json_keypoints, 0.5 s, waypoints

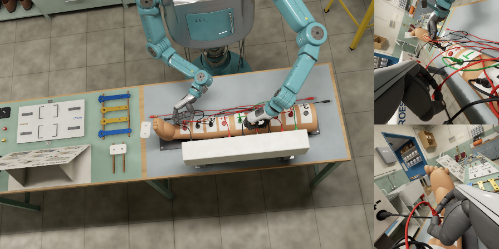R 511 -171 157, 92 -3 -39, -2 -100 4, 1, tips 17 35 106, 18 57 108, 7 45 65. L 584 136 204, 36 -2 -93, 4 100 0, 1, tips 18 -35 106, 18 -57 107, 6 -44 66. Base. Camera 1070 14 1808, -32 -10 -94, 8 99 -13
{"right": {"points": [400.1, -166.9, 203.0, 510.9, -160.2, 156.3, 510.5, -181.6, 157.2], "thumb": [17.4, 34.7, 106.0], "index": [18.4, 57.4, 107.6], "middle": [6.6, 44.8, 64.8]}, "left": {"points": [540.5, 138.0, 316.2, 584.7, 146.7, 204.5, 583.8, 125.5, 204.5], "thumb": [17.7, -34.7, 106.3], "index": [18.5, -57.3, 107.5], "middle": [6.4, -44.5, 65.6]}, "base": [0.0, 0.0, 0.000]}

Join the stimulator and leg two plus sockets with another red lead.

{"right": {"points": [407.5, -168.1, 203.6, 518.2, -161.9, 156.8, 517.9, -181.9, 157.7], "thumb": [17.7, 37.2, 104.9], "index": [18.3, 54.7, 106.4], "middle": [6.6, 44.3, 64.3]}, "left": {"points": [541.1, 138.4, 312.6, 585.4, 146.6, 200.9, 584.5, 126.6, 200.9], "thumb": [17.8, -37.7, 105.2], "index": [18.8, -54.0, 105.4], "middle": [6.4, -44.6, 65.0]}, "base": [0.0, 0.1, 0.000]}
